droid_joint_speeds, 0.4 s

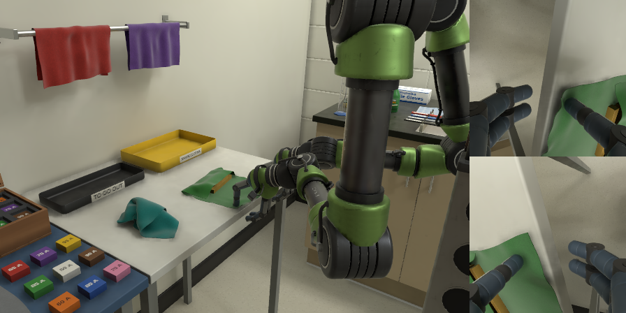R joints -19 -28 118 -47 -34 -123, 435 -168 -1, 46 0 -89, -87 18 -46, 50, tips 0 -36 146, 12 31 147, -12 31 147. L joints -53 -13 106 -65 -59 -104, 431 -12 0, 50 0 -87, 86 7 50, 36, tips 0 27 145, 12 -25 146, -12 -26 146. Torso joints 660. Base. Camera -88 822 549, 52 -77 -37, -83 -56 2

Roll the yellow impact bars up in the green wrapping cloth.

[-0.07, -0.11, -0.06, -0.68, 0.15, 0.67, 0.72, 0.000, 0.016, 0.000, 0.000, -0.014, 0.000, 0.000, -0.014, 0.000, -0.12, -0.05, -0.07, -0.35, -0.05, 0.31, 0.97, 0.000, -0.030, -0.010, 0.000, 0.023, -0.007, 0.000, 0.025, -0.008, 0.000, 0.000, 0.000, 0.000]
